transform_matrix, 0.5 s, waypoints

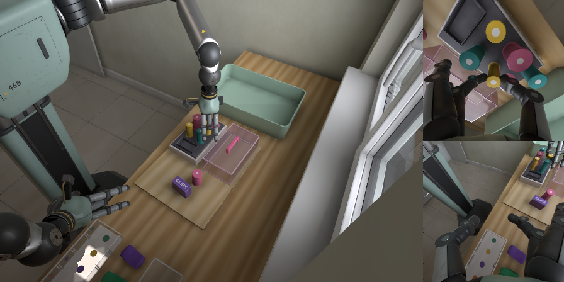R 424 -158 253, -38 68 -63, 87 49 1, 52, tips 0 -35 145, 23 103 129, 0 34 146, -23 101 131. L 518 348 119, 1 -2 -100, -57 82 -2, 21, tips 0 21 144, 23 -80 145, 0 -18 146, -23 -85 142. Base. Camera 859 -334 923, -27 58 -77, 88 47 4
right matrix: -0.315 0.870 -0.379 0.424 0.544 0.493 0.679 -0.158 0.777 0.008 -0.629 0.253; gripper: 0.052; thumb: 0.000 -0.035 0.145; index: 0.023 0.103 0.129; middle: 0.000 0.034 0.146; ring: -0.023 0.101 0.131
left matrix: -0.822 -0.570 0.009 0.518 -0.570 0.821 -0.016 0.348 0.002 -0.019 -1.000 0.119; gripper: 0.021; thumb: 0.000 0.021 0.144; index: 0.023 -0.080 0.145; middle: 0.000 -0.018 0.146; ring: -0.023 -0.085 0.142
base: 0.000 0.000 0.000

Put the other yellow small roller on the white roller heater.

right matrix: -0.315 0.870 -0.379 0.424 0.543 0.493 0.679 -0.158 0.778 0.008 -0.628 0.253; gripper: 0.053; thumb: 0.000 -0.036 0.145; middle: 0.000 0.035 0.146; ring: -0.023 0.103 0.129
left matrix: -0.822 -0.570 0.008 0.517 -0.570 0.822 -0.017 0.346 0.003 -0.018 -1.000 0.130; gripper: 0.031; thumb: 0.000 0.027 0.144; index: 0.023 -0.084 0.143; middle: 0.000 -0.025 0.146; ring: -0.023 -0.088 0.141
